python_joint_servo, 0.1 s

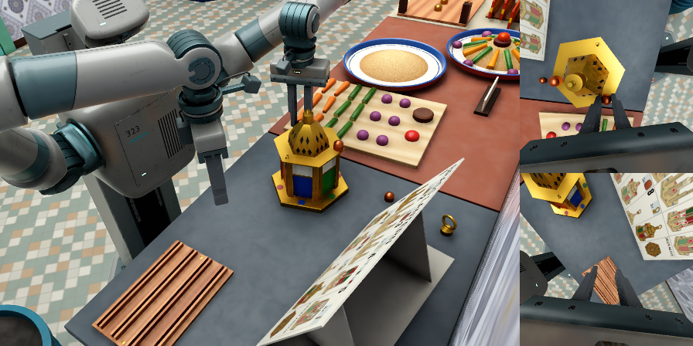R joints 145 26 -114 106 -42 83 12, 467 -96 241, 0 0 -100, 82 -58 0, 42. L joints 131 55 -99 132 -55 93 9, 386 254 151, -1 0 -100, -92 -38 1, 22. Torso joints 488. Base. Camera 939 -449 794, -53 52 -67, 75 66 -8
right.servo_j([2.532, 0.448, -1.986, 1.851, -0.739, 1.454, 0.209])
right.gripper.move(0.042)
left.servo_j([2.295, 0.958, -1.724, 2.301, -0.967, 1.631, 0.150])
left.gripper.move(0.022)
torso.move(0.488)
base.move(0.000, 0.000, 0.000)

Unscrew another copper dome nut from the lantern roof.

right.servo_j([2.533, 0.448, -1.986, 1.849, -0.738, 1.456, 0.208])
left.servo_j([2.382, 0.950, -1.831, 2.299, -0.953, 1.580, 0.738])
left.gripper.move(0.015)
torso.move(0.487)
